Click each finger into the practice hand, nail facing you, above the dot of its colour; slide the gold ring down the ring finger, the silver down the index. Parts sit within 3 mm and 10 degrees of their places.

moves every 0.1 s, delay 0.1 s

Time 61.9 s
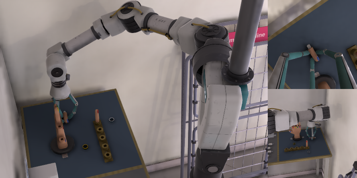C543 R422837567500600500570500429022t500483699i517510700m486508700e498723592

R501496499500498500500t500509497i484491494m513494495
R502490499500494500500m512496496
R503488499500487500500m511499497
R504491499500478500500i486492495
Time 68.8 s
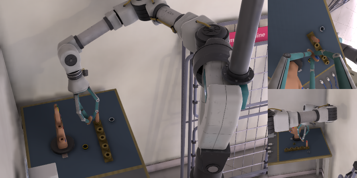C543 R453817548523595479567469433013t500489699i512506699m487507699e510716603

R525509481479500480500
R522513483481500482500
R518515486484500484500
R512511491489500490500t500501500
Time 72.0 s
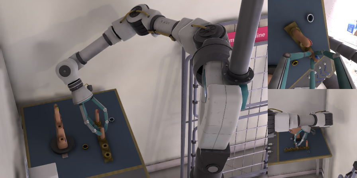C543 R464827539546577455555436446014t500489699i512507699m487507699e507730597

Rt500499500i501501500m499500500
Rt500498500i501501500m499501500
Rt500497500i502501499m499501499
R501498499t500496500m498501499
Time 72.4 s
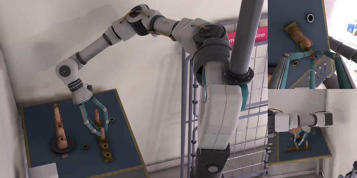C543 R464827539546577455555436446017t500488699i514508700m485508699e507730597

R502497498500495505500t500491501i506503500m494504500
R503496497500486514500
R504496496500478522500m498502501
R505496495501473526500t500498500i501501500
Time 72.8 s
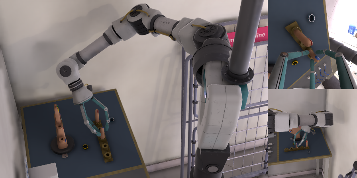C543 R464827539544579457560439449030t500479699i518510699m480511699e507729598

R506496495502470526500
R505497494503469525500
R505496494504468524500
R505497494505467523500
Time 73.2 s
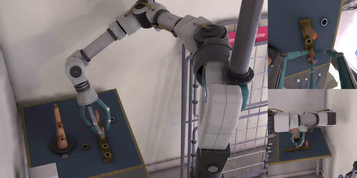C543 R465827539531591471588461473032t500477699i519511699m480512700e512724602

R506497495506466522500
R506498495508466520500e502489503
R506498495510466518500e499487502
R505497494511466517500
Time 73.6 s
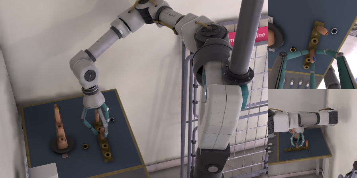C543 R465827538513598488599489512032t500477699i519511699m481512700e513719605

R504498494510471513500
R503498496506482508500
hold
R501499499501498501500
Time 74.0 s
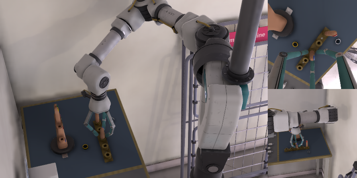C543 R466827538501600499592500540032t500477699i519511699m481512700e512717604

R501499499
hold
Rt500503500i498499500m503498500
R501498499500499500500t500505500i496498500m505497500
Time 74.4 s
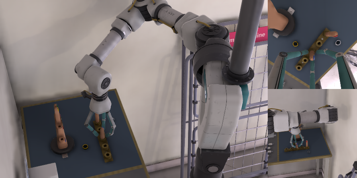C543 R466827538500600500591500541032t500477699i519511699m481512700e512717604

Rt500505500m505497500
Rt500505500i496498500m505497500
R501499498500499500500t500505500i496498500m505497500
Rt500505500i496498500m505497500
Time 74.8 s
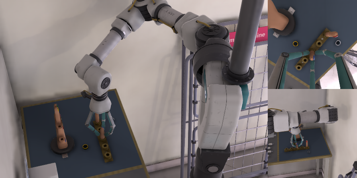C543 R466827538500600500591500542021t500483699i515509699m486508700e512717604

Rt500501500i496498500m501499499
Rt500499500i496498500m500499499
Rt500502499i499499500m503497499
Rt500508498i495497498m509495497
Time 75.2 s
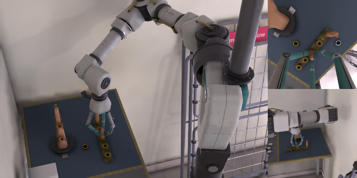C543 R466827538500600500590500543016t500485700i511507700m488507700e512717604

R501498499t500511497i492495497m513493496
R501490499t500509497i491495496m511493496
R500480498500501500500m511492496
R498468490500505500500i490495496
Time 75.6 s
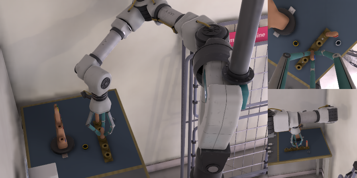C543 R466826538500600500590500543013t500487699i511506699m490507700e512717604

R494460481500511500500
R483458471500517500500t500509497i489494496
R471460465501522500500m511491495
R460464464501525500500m512491495
